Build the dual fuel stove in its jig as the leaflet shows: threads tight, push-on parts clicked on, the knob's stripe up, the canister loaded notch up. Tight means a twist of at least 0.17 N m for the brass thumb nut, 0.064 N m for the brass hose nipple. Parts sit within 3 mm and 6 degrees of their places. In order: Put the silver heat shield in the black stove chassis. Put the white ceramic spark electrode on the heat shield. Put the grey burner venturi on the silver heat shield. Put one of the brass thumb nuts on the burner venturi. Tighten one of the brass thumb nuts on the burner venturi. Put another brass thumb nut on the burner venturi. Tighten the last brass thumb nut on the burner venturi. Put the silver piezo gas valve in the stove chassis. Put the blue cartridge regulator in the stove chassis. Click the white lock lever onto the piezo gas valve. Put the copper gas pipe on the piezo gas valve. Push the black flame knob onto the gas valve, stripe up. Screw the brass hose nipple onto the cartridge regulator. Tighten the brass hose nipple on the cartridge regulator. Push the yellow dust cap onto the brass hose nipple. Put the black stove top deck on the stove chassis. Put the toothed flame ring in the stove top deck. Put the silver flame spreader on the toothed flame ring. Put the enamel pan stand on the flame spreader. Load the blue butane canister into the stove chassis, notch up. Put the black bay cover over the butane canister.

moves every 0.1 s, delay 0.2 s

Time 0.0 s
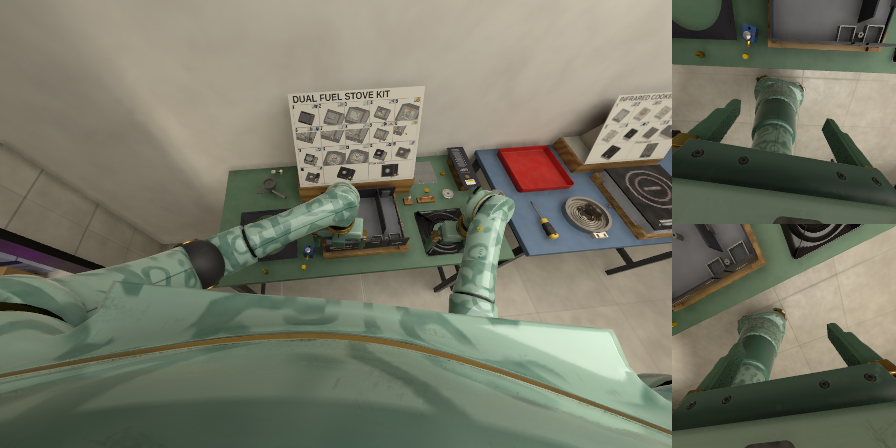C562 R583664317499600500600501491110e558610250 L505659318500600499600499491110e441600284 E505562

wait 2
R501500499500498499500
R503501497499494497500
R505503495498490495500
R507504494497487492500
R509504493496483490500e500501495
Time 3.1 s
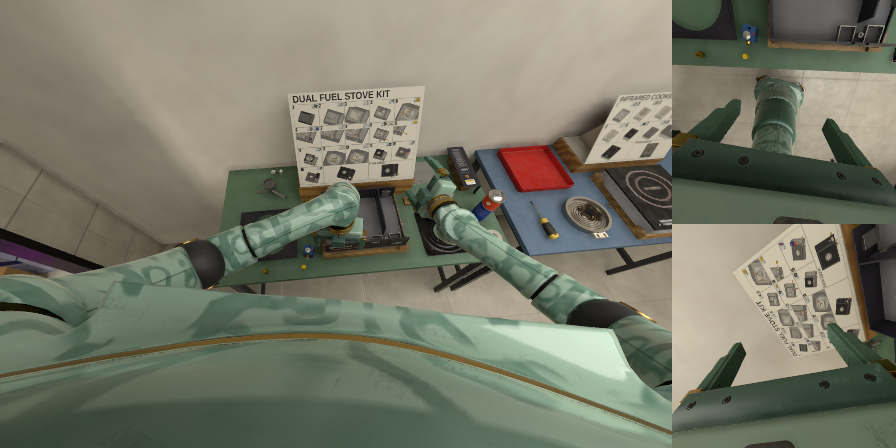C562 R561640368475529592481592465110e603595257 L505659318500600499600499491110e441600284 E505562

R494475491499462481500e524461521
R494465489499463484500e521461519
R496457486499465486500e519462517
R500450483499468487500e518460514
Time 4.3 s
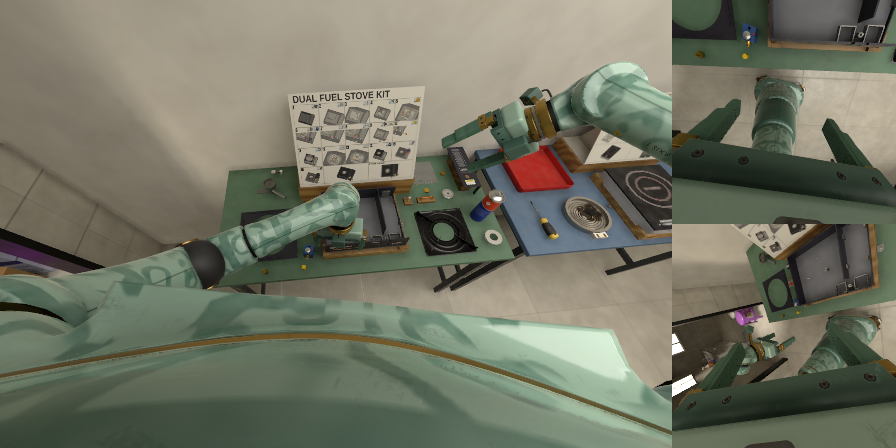C562 R570597345437577512578563502110e628550270 L505659318500600499600499491110e441600284 E505562

R537468476497490482500
R536470478498492482500
R534472480499493483500
R533473482499495484500
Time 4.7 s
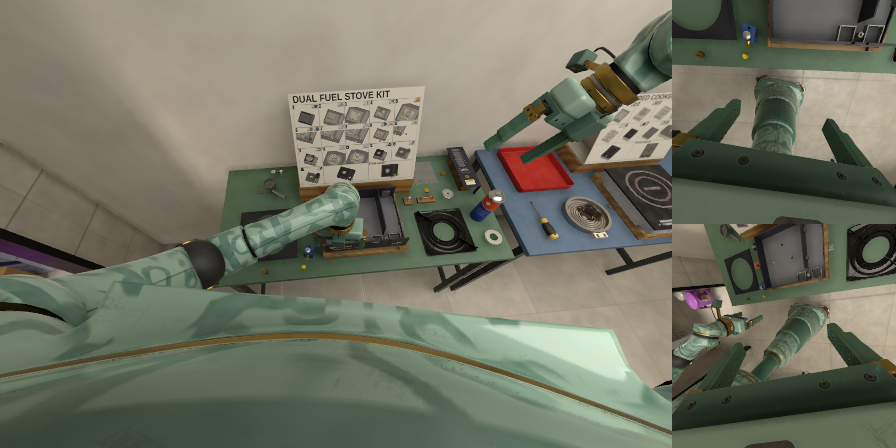C562 R588583333462593501592537516110e633537265 L505659318500600499600499491110e441600284 E505562

R530475484499496485500
R527477486500496486500
R524480488500497488500
R520482491500498490500
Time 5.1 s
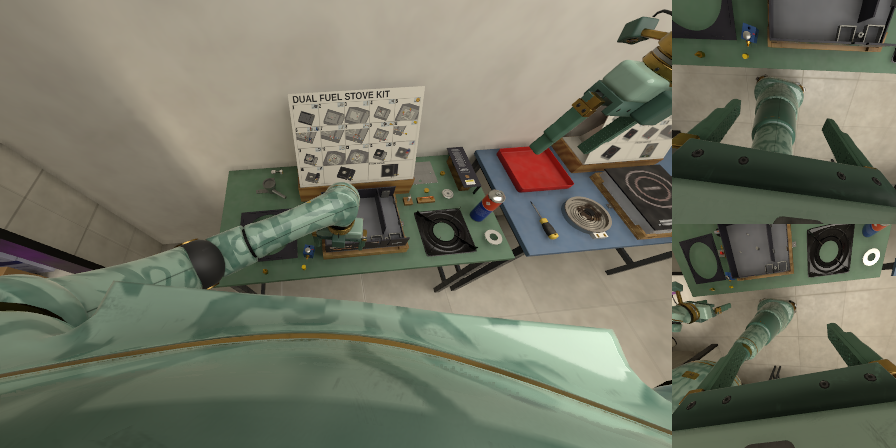C562 R600575327482598498596518522110e634532261 L505659318500600499600499491110e441600284 E505562

R516485493501499492500
R512488494501499494500
R508492495500500495500
R505495497500500497500
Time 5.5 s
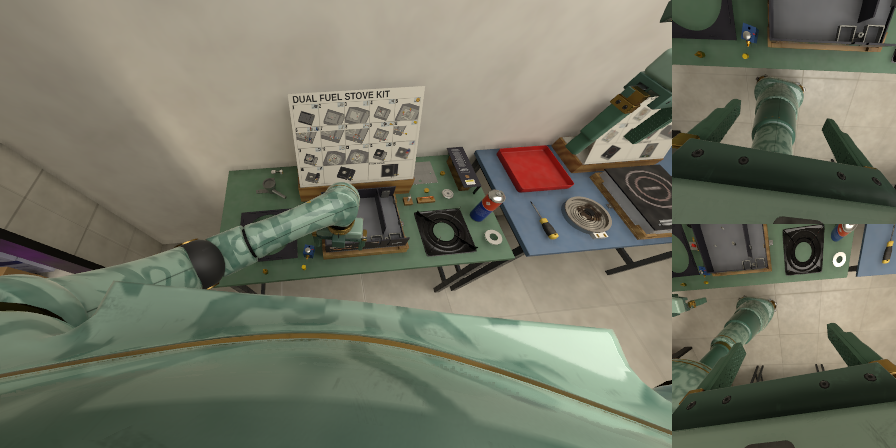C562 R608568323495600499597505525110e636529258 L505659318500600499600499491110e441600284 E505562

R502497499
hold
hold
hold
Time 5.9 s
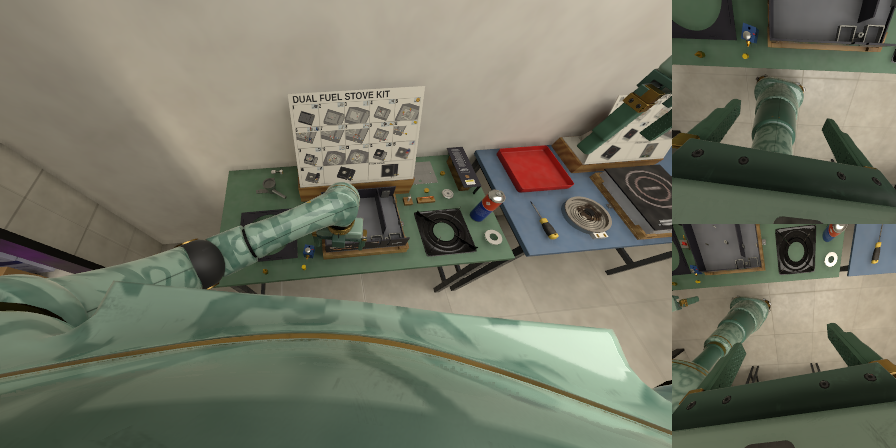C562 R610566322499600499597501525110e636528257 L505659318500600499600499491110e441600284 E505562

hold
hold
hold
R499499499
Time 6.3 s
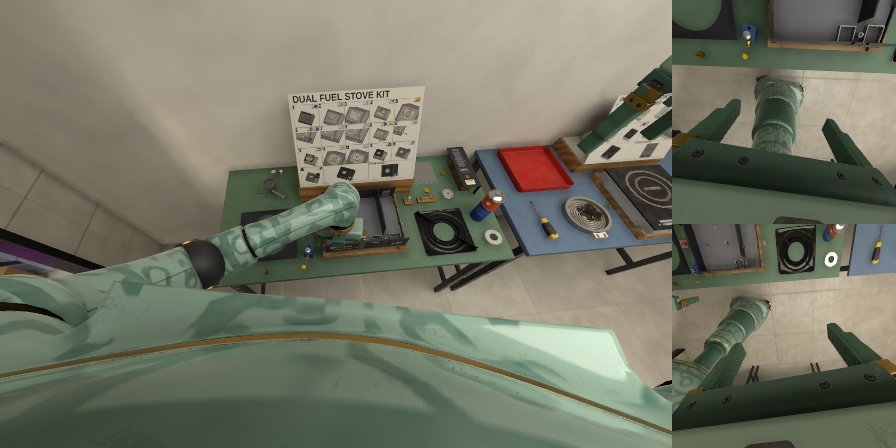C562 R610566323499600499597501525110e636528257 L505659318500600499600500491110e441600284 E505562

hold
hold
hold
L497498501
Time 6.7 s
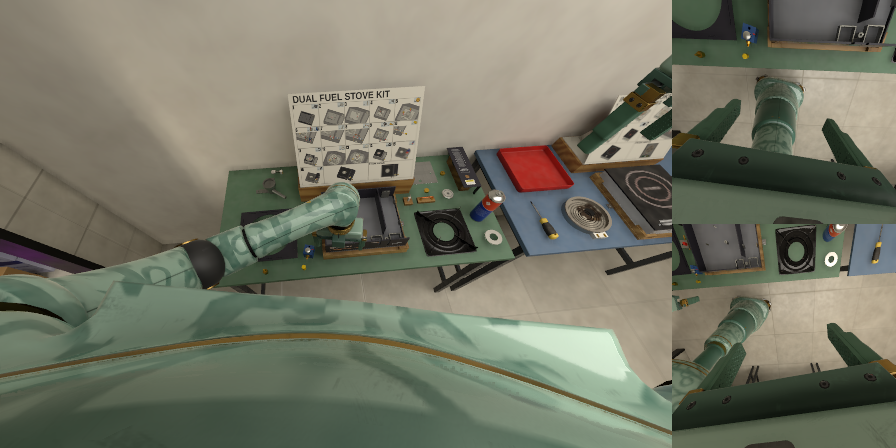C562 R610566322499600499597501525110e636528257 L505659318500600499600499491110e441600284 E505562

L491495508501502501500
L480491518501504502500e486490514
L468484528501506504500e477482524
L456476537502508505500e469474529
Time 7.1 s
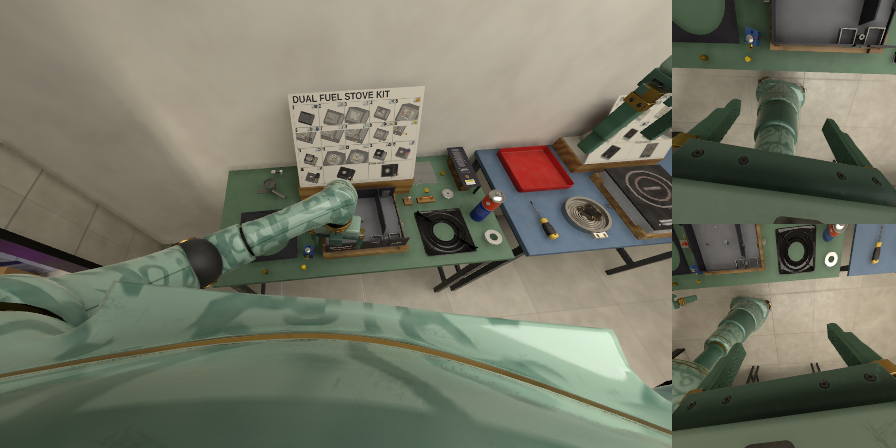C562 R610566322499600499597501525110e636528257 L502658320499600500599501489110e440600285 E505562

L445467543502510506500e462466531
L435457545501510507500e457456531
L426447545500509508500e452447528
L421436541499508507500e448440522
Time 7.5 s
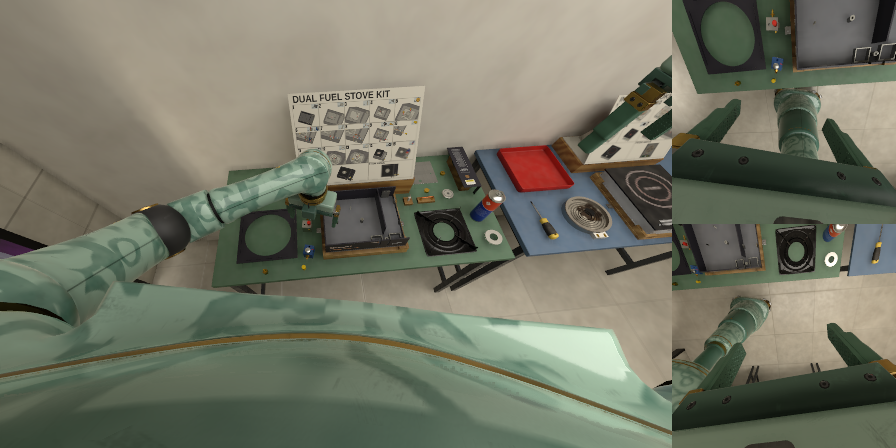C562 R610566322499600499597501525110e636528256 L483647336492600503597508477110e427589295 E505562

L418429533498507506500e446435512
L420425522497506504500e448434501
L423422511496504502500e450435490
L431426498496503499500e454441480
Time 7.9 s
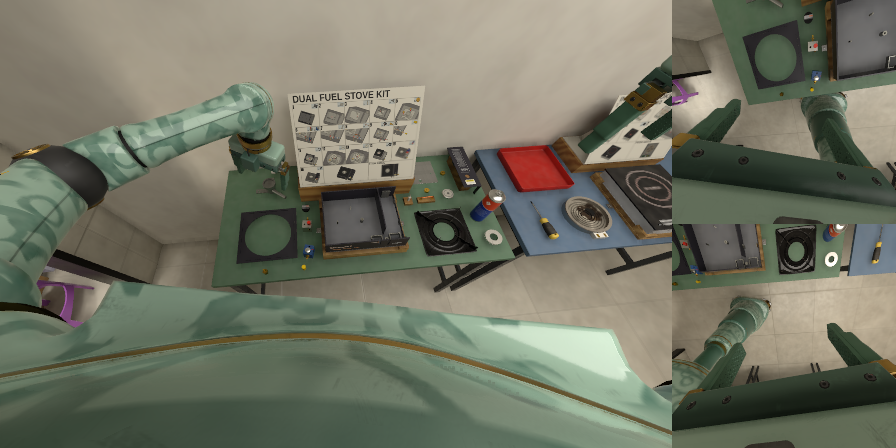C562 R610566322499600499597501525110e636528256 L450620352484599504592517466110e405566304 E505562

L438429489496502496500e458449472
L448437481497502494500e462459465
L459448478498502493500e470469466
Re500498499 L469459478498502492500e477477468
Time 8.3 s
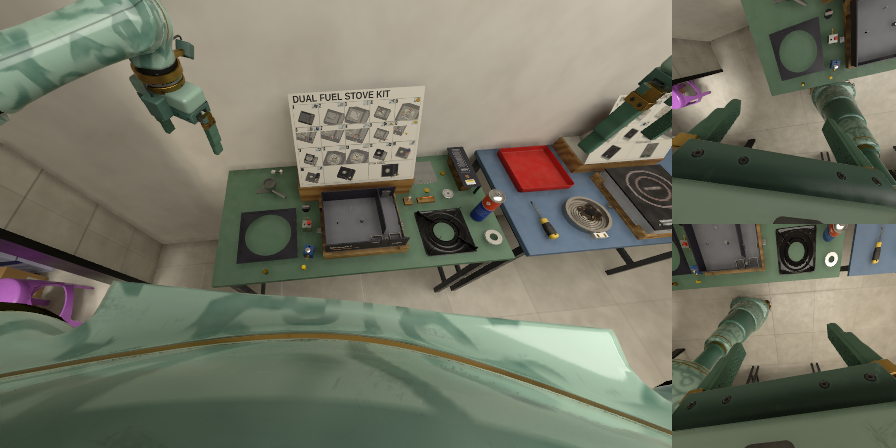C562 R610566322499600499597501525110e636528257 L422590351487599501591512461110e385541296 E505562

L477468480498502492500e483483473
L485478484499502494500
L492486490
L497494495499500499500
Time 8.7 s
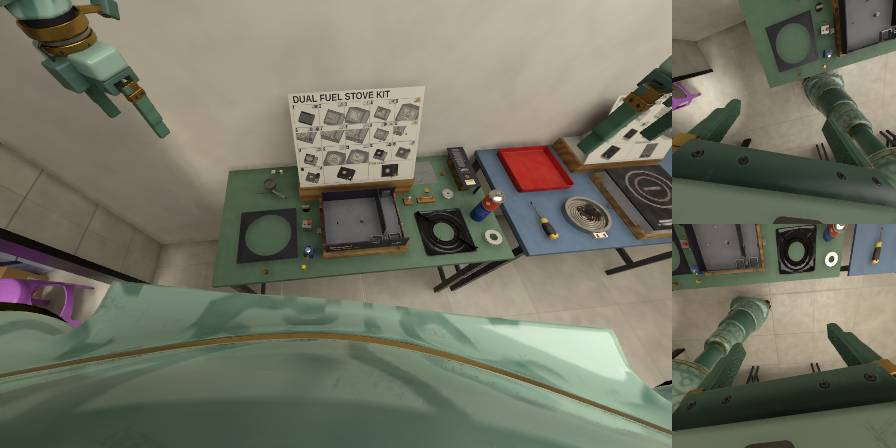C562 R610566322499600499597501525110e636528257 L410574343499600500591501458110e375531283 E505562

hold
hold
hold
hold
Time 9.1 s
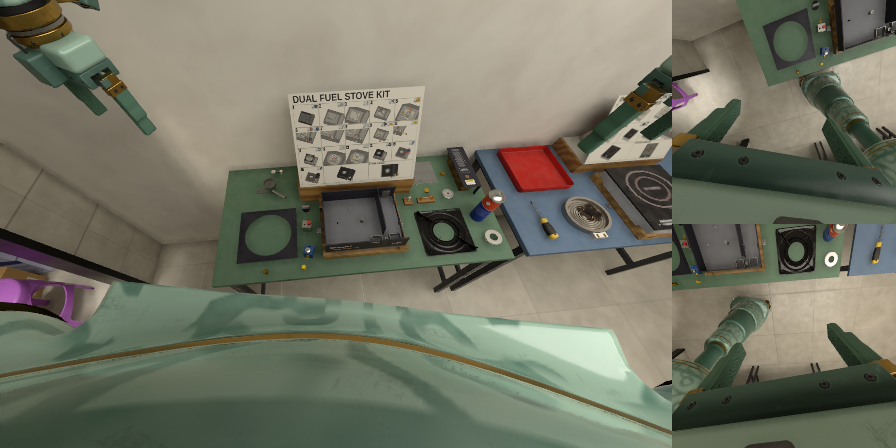C562 R610566322499600499597501525110e636528256 L409572341500600499590499457110e373530279 E505562

R500501499 L500501499
R500504499e500503500 L500504500e500504499
R500507500e500507500 L500507500e500508500
R500511500e500512501 L500511500e500513500
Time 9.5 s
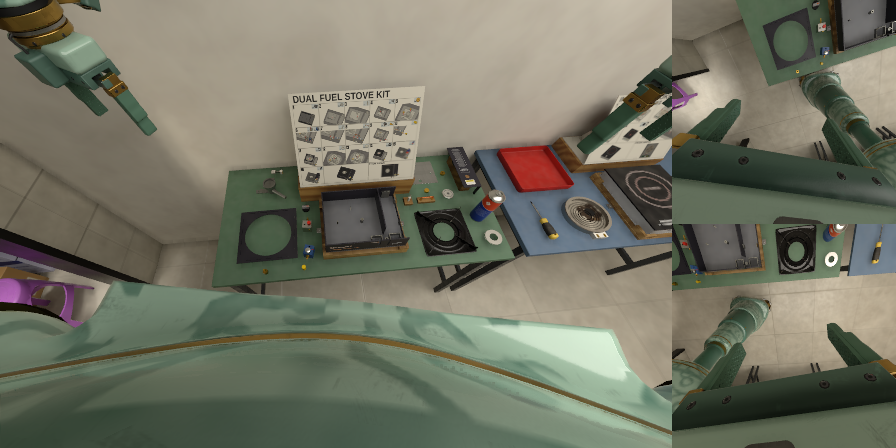C562 R610566322499600499597501525110e636528256 L409572341500600499591499458110e373530279 E505562

R500513500e500514501 L500513500e500515499
R500517499e500518500 L500517499e499519499
R500520499e500521500 L500519499e499522499
R500522500e500522500 L500522500e500523499
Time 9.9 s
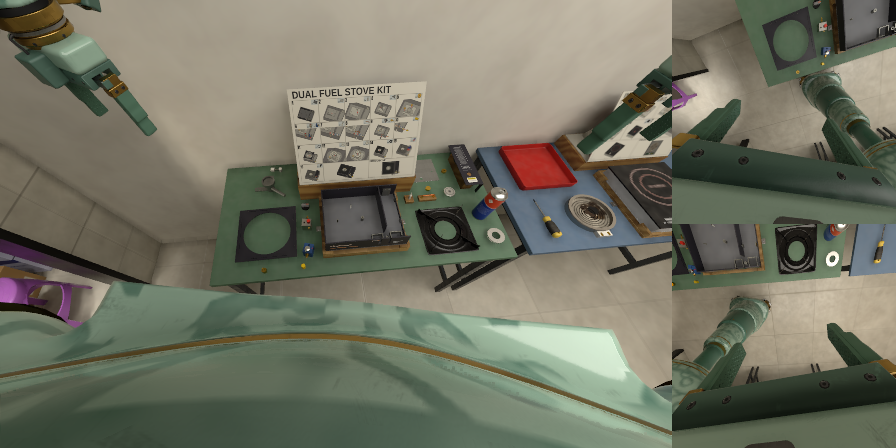C562 R610566322499600499597501525110e636527256 L409572341500600499591499457110e373529279 E505562

R500526500e500524500 L500526500e499524499
R500528500e500525500 L500528500e499526499
R500527499e500525500 L500527500e499526499
R500523499e500524500 L500524500e499524499
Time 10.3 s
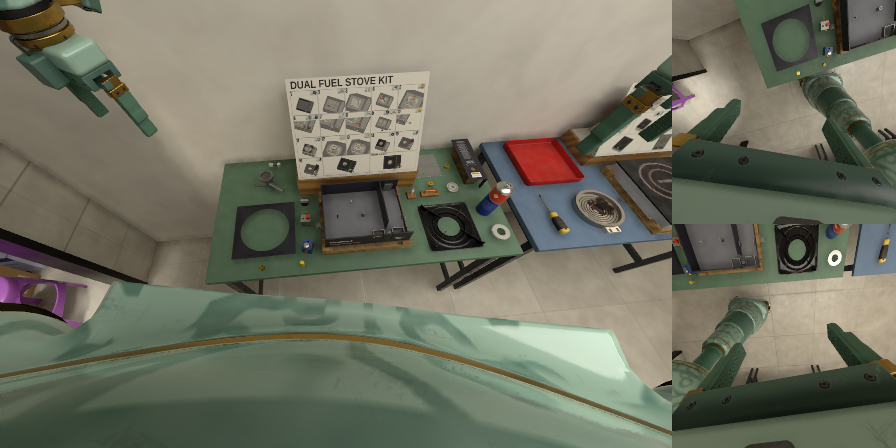C562 R610567322499600499597501525110e636527256 L409573341500600499591499458110e373529279 E505562

R500523499e500524500 L500523499e499524499
R500522499e500523501 L499522499e499524499
R500520500e500521501 L499520499e499522499
R500518500e500519501 L500518500e500519500
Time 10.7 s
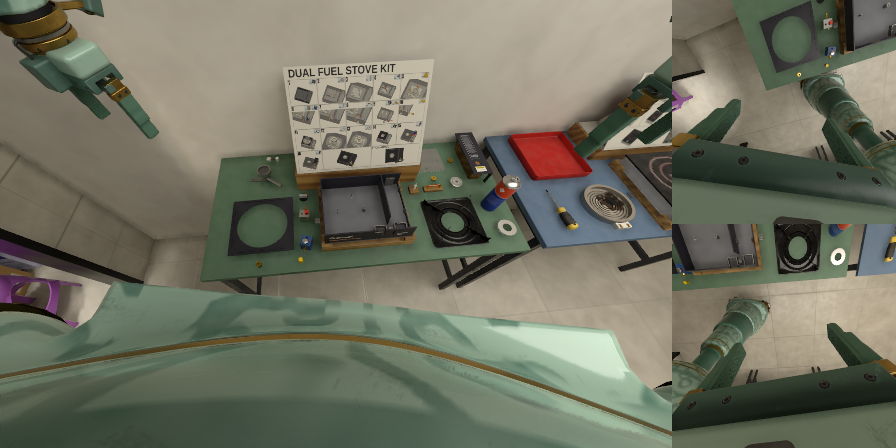C562 R610568322499600499597501525110e636527256 L409573340500600499591499458110e373530279 E505562

R500517500e500518501 L500517500e500518500
R500518499e500518500 L500518500e500518500
R500519499e500519500 L500519500e500520500
R500522499e500522501 L500521499e500523500
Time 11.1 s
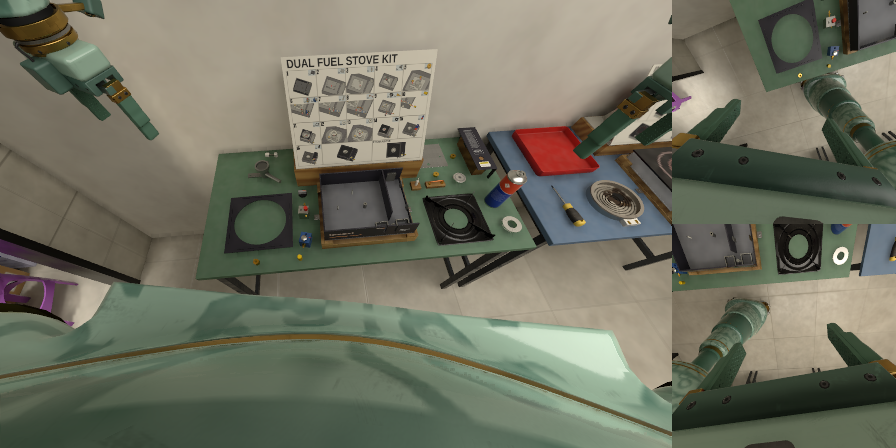C562 R610568322499600499597501525110e636528256 L409574340500600499590499457110e373531279 E505562

R500522500e500523501 L500523499e499524500
R500522500e500523501 L500523500e499523500
R500520500e500521501 L500520500e500521500
R499522500e500522501 L500522500e499523500
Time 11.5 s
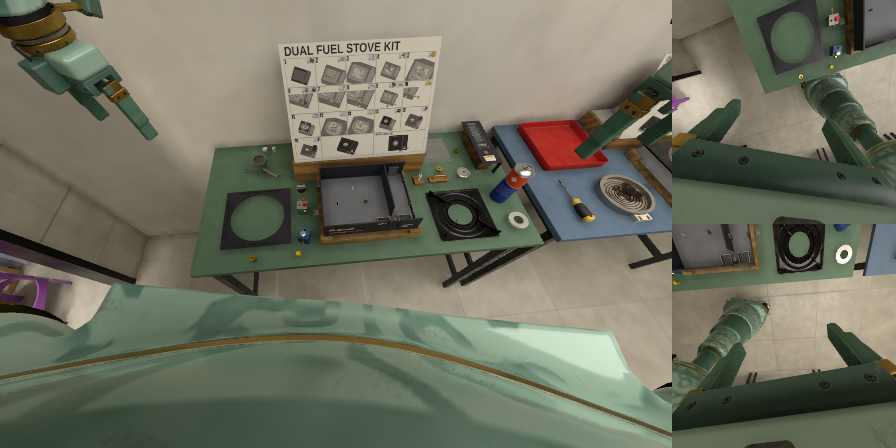C562 R610568321499600499597501525110e636528255 L408574340500600499591499457110e373531278 E505562

R499524500e500524501 L500524499e499524500
R500525499e501525501 L500524500e499525500
R500521499e501522501 L500520500e499523501
R500518500e500519501 L500519500e499519500
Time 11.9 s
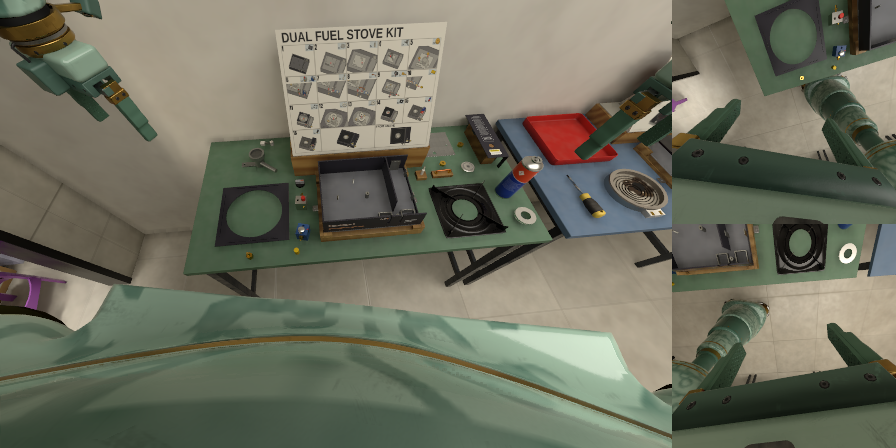C562 R610568321499600499597501525110e636527255 L408573339500600499591499457110e372530278 E505562

R500519500e500519501 L500519499e499519500
R500522500e501522501 L500522499e499522500
R500521500e501522501 L500521500e499523501
R500520500e501522501 L500520500e500522501
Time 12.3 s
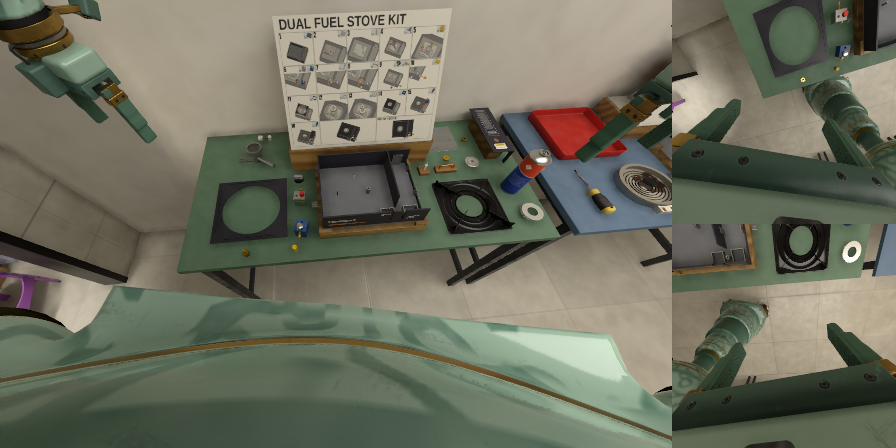C562 R610568320499600499597501525110e637528254 L408573338500600499591499458110e372531277 E505562

R500519499e501520501 L500519500e499520501
R500521499e501520501 L500520500e499520500
R500519499e501520501 L500519500e499520501
R500520500e501522502 L500520499e499522501
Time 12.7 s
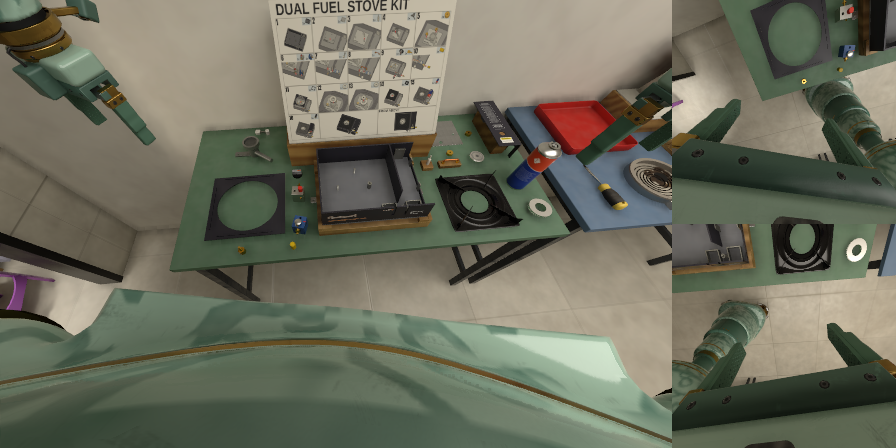C562 R610568318499600499597501525110e637528253 L408574337500600499591499458110e372531276 E505562

R500522500e501523502 L500522499e499524501
R501524500e501525502 L500524500e499525501
R500523499e501525501 L500523500e499525501
R500523499e501524502 L500523500e499524501
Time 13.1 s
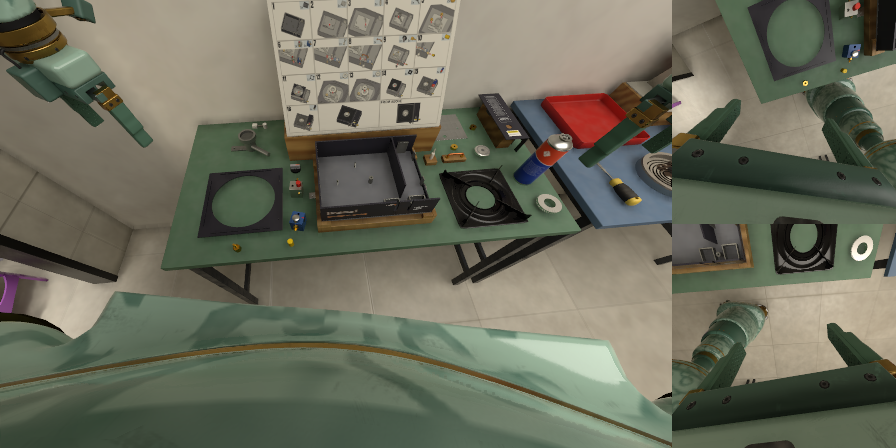C562 R609568317499600499597501525110e637528252 L408573335500600499590499457110e371531275 E505562

R500521500e501522502 L500521499e499522501
R500521500e501521502 L500521499e499522501
R500520500e501521502 L500520500e499521501
R500520499e501522501 L500520500e499522501
